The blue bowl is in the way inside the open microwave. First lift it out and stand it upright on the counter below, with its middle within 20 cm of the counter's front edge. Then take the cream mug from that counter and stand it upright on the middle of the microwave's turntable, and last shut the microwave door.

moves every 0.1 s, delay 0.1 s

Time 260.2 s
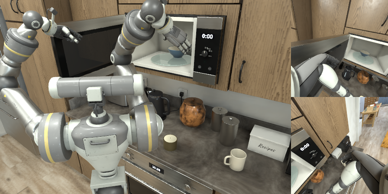C528 R525553459503562578590532471081t513490603i518589604m503590605r489590602l476588586e466571477 L415552496577563511513501401080t513510603i518411604m503411605r489410602l476412586e340591456

hold
R502501507500499497500t500503501i500497501m500496500r500496500l500497501e503505507
R506502519499497492500t500507501i500493501m500493500r500493500l500495503e508512519
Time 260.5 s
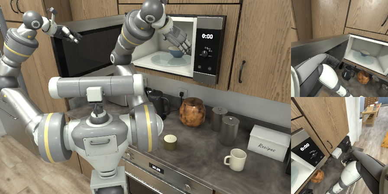C528 R525553459503562578590532471081t513490603i518589604m503590605r489590602l476588586e466571477 L415552496577563511513501401080t513510603i518411604m503411605r489410602l476412586e340591456

R510502532498495488500t500510501i500490501m500490500r500490500l500493504e514520529
R512503540497494485500t500511500i500489500m500489500r500489500l500494503e517526533
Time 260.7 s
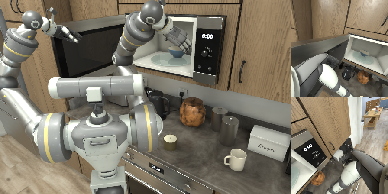C528 R527553466506563578594522475074t513496605i518582606m503583605r490583602l476584588e469575484 L415552496577563511513501401080t513510603i518411604m503411605r489410602l476412586e340591456

R513504543497494483500t500511500i500490500m500489500r500489500l501494503e519531534
R512503543497494482500t500511500i500489500m500489500r500489500l501493502e521533532
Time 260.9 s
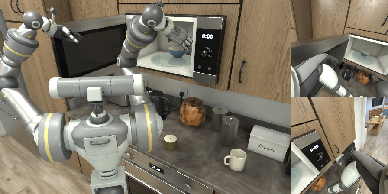C528 R529554473509563577597513478064t513501604i518577605m503578605r490578602l476580590e471578487 L415553496577563511513501401080t513510603i518411604m503411605r489410602l476412586e340591456

R512503542496493483500t500506500i500497500m500498500r500494500l500493502e523533529
R513503543495493483500t501519498i500490499m500495499r500495500l500492501e524534526
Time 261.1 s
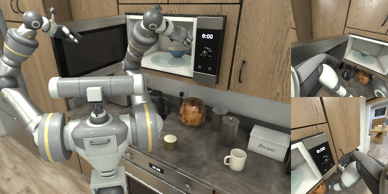C528 R532554482514563576598499482052t513507605i518571606m503572605r490571602l477575591e475585494 L415553496577563511513501401080t513510603i518411604m503411605r489410602l476412586e340591456

R512504543495493483500t500502500i500499500m500498500r500499500l499501500e522535523
R510505544495493483500t500504500i500497500r500498500l499500499e514534518
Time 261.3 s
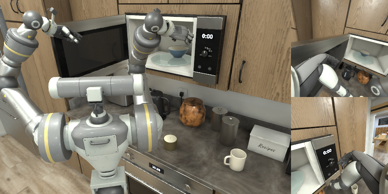C528 R535555492519564574598486487042t513515604i518567605m503571605r490569602l478569593e480592500 L415552496577563511513501401080t513510603i518411604m503411605r489410602l476412586e340591456

R507505544494493484500t499494500i500501500m500498500l499501499
R504506544494493484500t500497500m500498500l500500499
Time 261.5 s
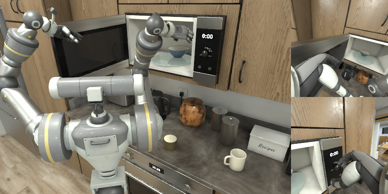C528 R537556501523565573596473493042t513514604i518567605m503569605r490569602l477571593e484600504 L415553496577563511513501401080t513510603i518411604m503411605r489410602l476412586e340591456

R501508544493493484500l500500499
R500509545493493484500
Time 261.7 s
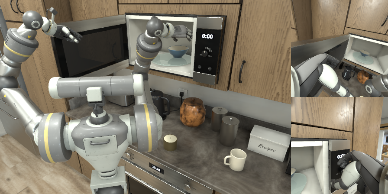C528 R537558511527565571592462500043t513512604i518567605m503568605r490568602l477570592e484607507 L415552496577563511513501401080t513510603i518411604m503411605r489410602l476412586e340591456

R497510546492493485500l500499500
R494511545492493485500
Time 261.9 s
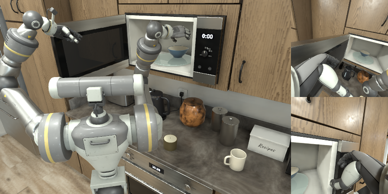C528 R537560520531566569587451507043t513512604i518567605m503567605r490568602l477570592e483614509 L415552496577563511513501401080t513510603i518411604m503411605r489410602l476412586e340591456

R491512545492492485500
R489513546491492485500e506530504
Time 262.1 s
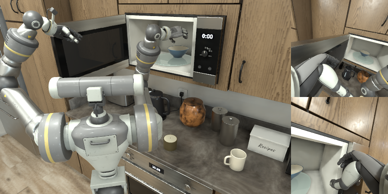C528 R536562530535566566581443515043t513512604i518567605m503567605r490568602l477570592e483620510 L415553496577563511513501401080t513510603i518411604m503411605r489410602l476412586e340591456

R487514547490493486500e520530504
R486516548490493486500e527527503
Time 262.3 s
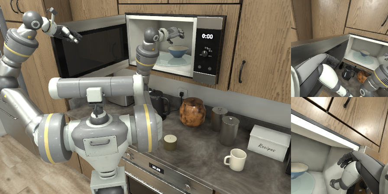C528 R533565540539567564573435524043t513512604i518567605m503567605r490568602l477570592e484626510 L415553496577563511513501401080t513510603i518411604m503411605r489410602l476412586e340591456

R483516547490492487500e526522501
R480517547489492487500e528517500
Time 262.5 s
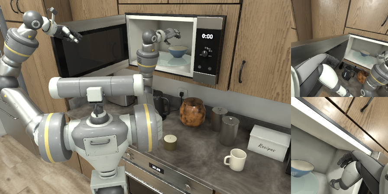C528 R530569550542567561564430532043t513512604i518567605m503567605r490568602l477570592e489632511 L415553496577563511513501401080t513510603i518411604m503411605r489410602l476412586e340591456

R479516547489492487500e529510499
R480518548489491488500e520505499
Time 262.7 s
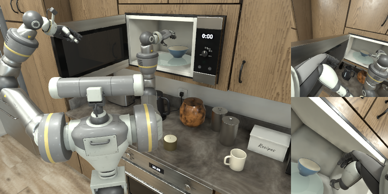C528 R524573563547568557553427544043t513512604i518567605m503567605r490568602l477569592e498637511 L415553496577563511513501401080t513510603i518411604m503411605r489410602l476412586e340591456

R481518547489492489500e507503499
R481516544489492489500
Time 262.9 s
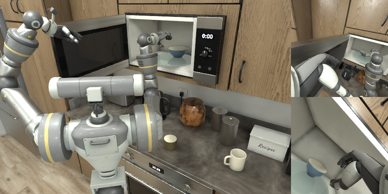C528 R521576570548568555546427551043t513512604i518567605m503567605r490568602l477569592e500637511 L415552496577563511513501401080t513510603i518411604m503411605r489410602l476412586e340591456

R483512536491493491500e500496500
R488508525493495494500e504493500
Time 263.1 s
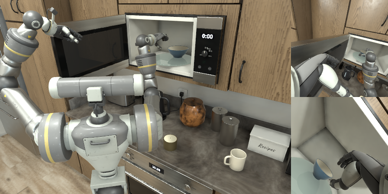C528 R517579579551569552537428559043t513512604i518567605m503567605r490568602l477569592e500637511 L415552496577563511513501401080t513510603i518411604m503411605r489410602l476412586e340591456

R495505514496497497500e506494500
R498502505499499499500e504497500
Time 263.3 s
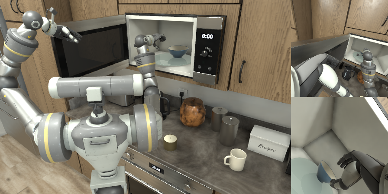C528 R515581584552569550532430564043t513512604i518567605m503567605r490568602l477569592e501636511 L415553496577563511513501401080t513510603i518411604m503411605r489410602l476412586e340591456

hold
hold
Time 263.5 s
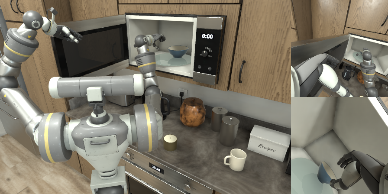C528 R515581585552569550532430564043t513512604i518567605m503567605r490568602l477569592e501635511 L415552496577563511513501401080t513510603i518411604m503411605r489410602l476412586e340591456

R502500501
R510504508t500504500i500496500m500496500r500496500l500497500
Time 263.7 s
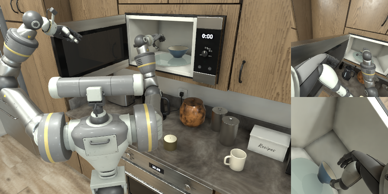C528 R515581585552569550532430564043t513512604i518567605m503567605r490568602l477569592e502635511 L415553496577563511513501401080t513510603i518411604m503411605r489410602l476412586e340591456

R518510517t500505500i500495500m500495500r500495500l500496500
R527516526r500495500l500496500
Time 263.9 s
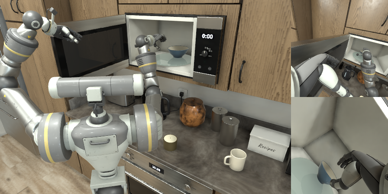C528 R517583587552569550532430564040t513513604i518566605m503566605r490566602l477568592e502635511 L415552496577563511513501401080t513510603i518411604m503411605r489410602l476412586e340591456

R531519530t500504500i500495500m500495500r500495500l500496500
R528519526t500504500i500496500m500495500r500495500l500496500
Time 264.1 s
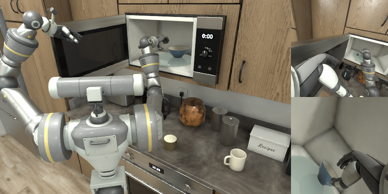C528 R523586593552569550532430564034t513516604i518563605m503563605r490563602l477566592e504636511 L415553496577563511513501401080t513510603i518411604m503411605r489410602l476412586e340591456

R521518520l500496500
R517517515t500504500i500498500m500499500
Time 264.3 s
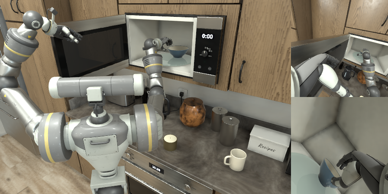C528 R529590598552569550532430564029t513518604i518560605m503560605r490560602l477563592e507636511 L415553496577563511513501401080t513510603i518411604m503411605r489410602l476412586e340591456

R514517512t501514497i500493499m500497499r500495500l500494500
R511518511t500501500i500498500m500497500r500497500l500498500
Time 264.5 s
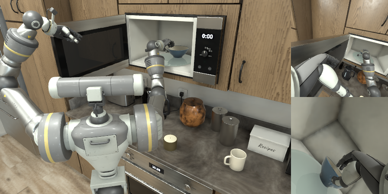C528 R532594602552569550532430564026t513520604i518559605m503559605r490559602l477561592e508637510 L415552496577563511513501401080t513510603i518411604m503411605r489410602l476412586e340591456

R509516509t499502500i500496500m500496500r500495500l500495500
R506510505t499500502i500502501m500496501r500495500l500495500
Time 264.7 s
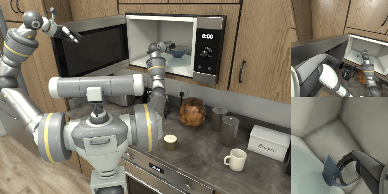C528 R534598604552569550532430564019t513525603i518556605m504556605r490556602l477559592e509638510 L415552496577563511513501401080t513510603i518411604m503411605r489410602l476412586e340591456

Rm500496500r500495500
Rt500503500i500502500m500495500r500495500l500494500
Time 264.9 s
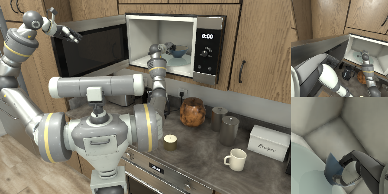C528 R535599605552569550532430564018t513524605i518556605m504554605r490553602l476555592e510639510 L415553496577563511513501401080t513510603i518411604m503411605r489410602l476412586e340591456

Rt500506500m500495500r500494500l500494500
Rt500506500m500495500r500495500l500494500
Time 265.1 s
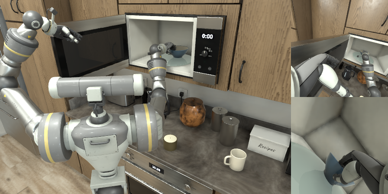C528 R535599605552569550532430564016t513526605i518557605m504551605r490550602l476552592e510639510 L415552496577563511513501401080t513510603i518411604m503411605r489410602l476412586e340591456

Rt500505500m500495500r500494500l501494500
Rt500506500m500495500r500495500l501495500
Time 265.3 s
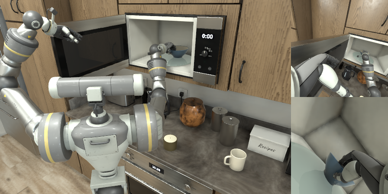C528 R535599605552569550532430564010t513530605i518557605m504548605r490547602l476549592e510639510 L415553496577563511513501401080t513510603i518411604m503411605r489410602l476412586e340591456

Rt500506500m500495500l501499499
R500500500500501500500t500505499i500498500m500499500r500502500l500501499
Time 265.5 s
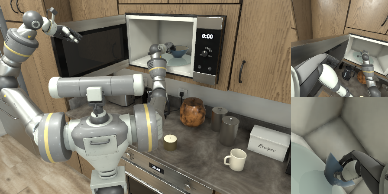C528 R535599605552569550532430564007t513532605i518557605m504545605r489544603l477547592e510639510 L415553496577563511513501401080t513510603i518411604m503411605r489410602l476412586e340591456

R500500500t502518492i500491498m500497498
Rt504530482i499484495m500493495l500500499
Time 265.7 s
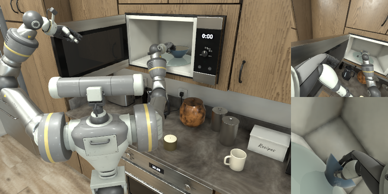C528 R535599605553569550532430564005t513533605i518556605m503545606r489544603l477548592e510639510 L415553496577563511513501401080t513510603i518411604m503411605r489410602l476412586e340591456

Rt505533477i499481492m501489493l500498500
Rt502529481i499480492m501489493r500499499
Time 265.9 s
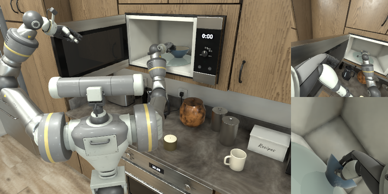C528 R535599605553569549532430563000t516540603i517555605m503545605r490546603l477548591e510639510 L415553496577563511513501401080t513510603i518411604m503411605r489410602l476412586e340591456

R499498499t498519489i500483494m501489494r501495498
R498490498t495515492i501486495r500496498l501498500
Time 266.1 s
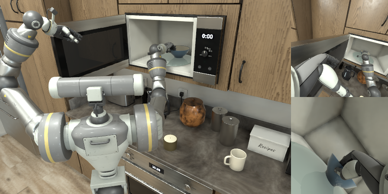C528 R535600605553569549532430564000t518542602i516554604m505545605r490545602l477547592e510639510 L415553496577563511513501401080t513510603i518411604m503411605r489410602l476412586e340591456

R497482495
R495479487t494517491
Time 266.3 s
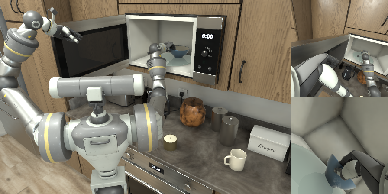C528 R535597604553569549533430564000t519540602i517553605m506544605r490543601l477546592e510638510 L415553496577563511513501401080t513510603i518411604m503411605r489410602l476412586e340591456

R494482479t494521488i500485494m498489494
R495487478t494524485i500483493m498488493r501498499
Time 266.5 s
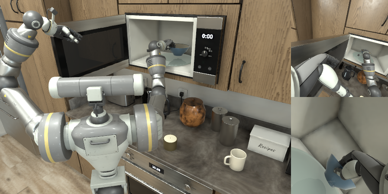C528 R534593601552569549533430564000t519540603i517553605m506544605r489543601l477546592e509636510 L415553496577563511513501401080t513510603i518411604m503411605r489410602l476412586e340591456

R497492482t495527482i499481492m498487492
R498496490t494527482
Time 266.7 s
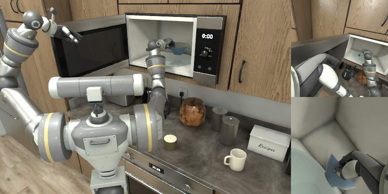C528 R533591596552569549533430564000t518540602i517553604m504543605r490543601l477546592e510638510 L415552496577563511513501401080t513510603i518411604m503411605r489410602l476412586e340591456

Rt494527483m500488493
Rt494526483m500489493
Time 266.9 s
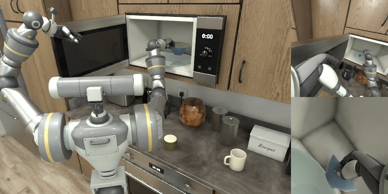C528 R533590595552569549533430564000t518540602i514553604m504543605r490542600l478545592e510638510 L415553496577563511513501401080t513510603i518411604m503411605r489410602l476412586e340591456

hold
R498499498501499499500t493525484i503481492l499501500
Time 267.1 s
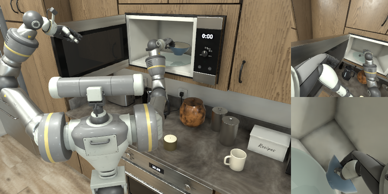C528 R533591595552569549533430564000t518540602i514553604m504543604r490541600l478545592e510638510 L415553496577563511513501401080t513510603i518411604m503411605r489410602l476412586e340591456

R489499491500495499500
R479500482500491499500
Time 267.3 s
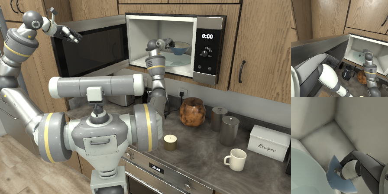C528 R531591594551569551531430565000t517540602i513553604m505543604r490541600l477546592e510640510 L415553496577563511513501401080t513510603i518411604m503411605r489410602l476412586e340591456

R468501474500486498500
R461501468499483498500t491525484i504480492l500499500
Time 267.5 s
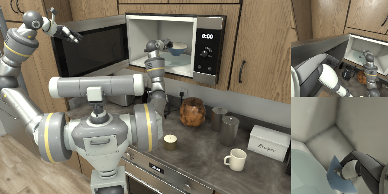C528 R524591588546569556523430567000t517540602i513553604m505542604r490541600l477546592e509644509 L415553496577563511513501401080t513510603i518411604m503411605r489410602l476412586e340591456

R458501465499481498500e497519497
R457502465499481498500e497517497
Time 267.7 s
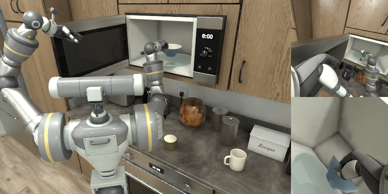C528 R518591583541569560516430570000t518539603i519552605m505543604r490542601l477546592e509647509 L415553496577563511513501401080t513510603i518411604m503411605r489410602l476412586e340591456

R457502465499481498500t491529481i495489495r500496498l502498499
R457501465499481499500t491532480i494493497m499491495
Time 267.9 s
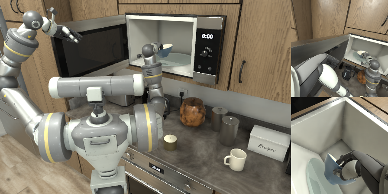C528 R508592576533569565505430572000t518536604i524549604m505542604r490544601l477548593e508651508 L415553496577563511513501401080t513510603i518411604m503411605r489410602l476412586e340591456

R457502465499481499500i494492496r500495498
R457503466500480499500t492529482i498484494m499490494l501497499
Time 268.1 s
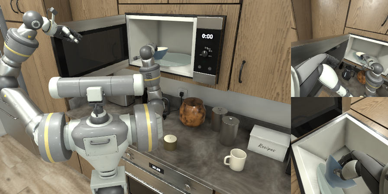C528 R499592568524569568495431572000t518539603i519553605m505543605r490543601l478547592e506653508 L415553496577563511513501401080t513510603i518411604m503411605r489410602l476412586e340591456

R462505466500480499500i499482492m499489492r501496498
R467509466500481498500e501510497
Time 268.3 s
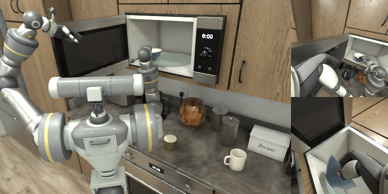C528 R490593561514569571483431570000t517539603i518553605m504543605r489542601l478546591e503655508 L415553496577563511513501401080t513510603i518411604m503411605r489410602l476412586e340591456

R474516467500481498500e508516494
R483524468500481499500t492528482i498483493m501491495r501496498e504524491
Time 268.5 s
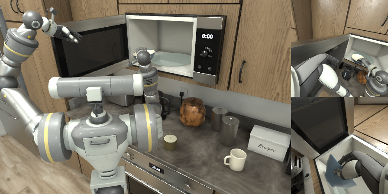C528 R483596553506569572473431567000t517539603i519552605m503542604r490542601l478546591e502657507 L415553496577563511513501401080t513510603i518411604m503411605r489410602l476412586e340591456

R494532470500481500500
R504539472500481500500
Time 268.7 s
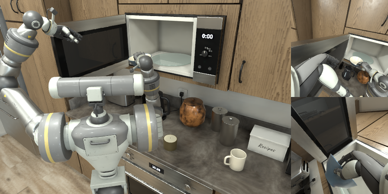C528 R480602546496569572463431563000t517539603i519553605m503542604r490543601l478546591e503662505 L415553496577563511513501401080t513510603i518411604m503411605r489410602l476412586e340591456

R515544476500483500500e520546471
R522546479500486500500r500495497e529547463
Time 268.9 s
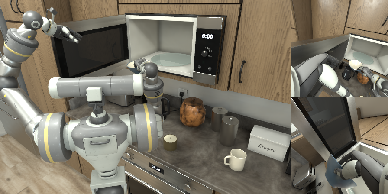C528 R481610541486569571455432557000t517539603i518553605m503543604r491543601l478546591e504671501 L415553496577563511513501401080t513510603i518411604m503411605r489410602l476412586e340591456

R526546482500487500500
R526546483500487500500
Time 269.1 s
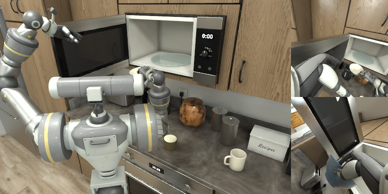C528 R486621536479569569449432553000t517539603i518553605m503542604r490542601l478546591e511681494 L415552496577563511513501401080t513510603i518411604m503411605r489410602l476412586e340591456

R526546483500488500500
R526545483500490500500e502536456
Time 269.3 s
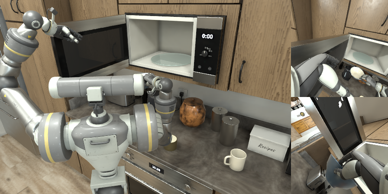C528 R492631533472569567444432548000t517539603i518553605m503542604r490542601l478546591e514690485 L415553496577563511513501401080t513510603i518411604m503411605r489410602l476412586e340591456

R527545482500491500500i499482492r501494497l500499500e498531457
R527545481500492500500e497527457
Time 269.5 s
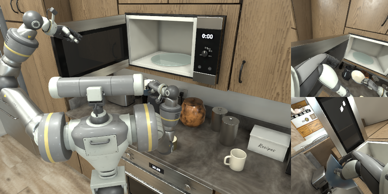C528 R497640529468569565441432544000t517539603i518553605m503542604r490542601l478546591e515698475 L415553496577563511513501401080t513510603i518411604m503411605r489410602l476412586e340591456

R527544480500494500500e497523457
R527543480500495500500i498483493e503520452
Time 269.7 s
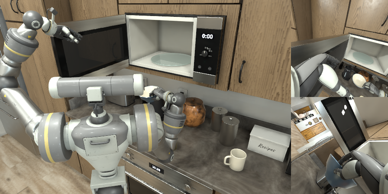C528 R503650525464569562439432540000t517539603i520552605m503542604r490542601l478546592e515704466 L415553496577563511513501401080t513510603i518411604m503411605r489410602l476412586e340591456

R528542479e508516447
R529541478e509513443
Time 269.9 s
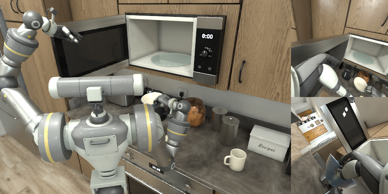C528 R509660521462570561437432538000t517539603i520552605m503542604r490542601l478546592e515708456 L415553496577563511513501401080t513510603i518411604m503411605r489410602l476412586e340591456

R528541477501502500500e506509442
R528540476501504500500e507504438
